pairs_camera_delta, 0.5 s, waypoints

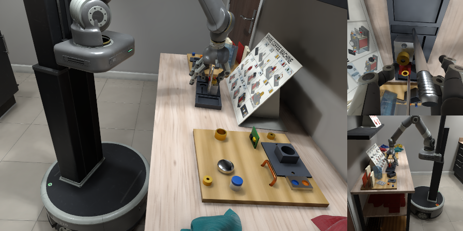R 181 -173 1114, 1 66 75, -99 -8 9, 27, tips 0 -26 175, 30 94 177, 0 24 177, -30 100 175. Base. Camera 1329, 8 -83 -55

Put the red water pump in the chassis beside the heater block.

position x=+5 y=+5 z=+9 rotation rx=-4.8 ry=-3.6 rz=+4.6 grip=-14 thumb thumb_x=+0 thumb_y=+23 thumb_z=-9 index index_x=+0 index_y=+0 index_z=+0 middle middle_x=+0 middle_y=-34 middle_z=-15 ring ring_x=+0 ring_y=+0 ring_z=+0 | base forward=+0 left=+0 turn_left=+0.0
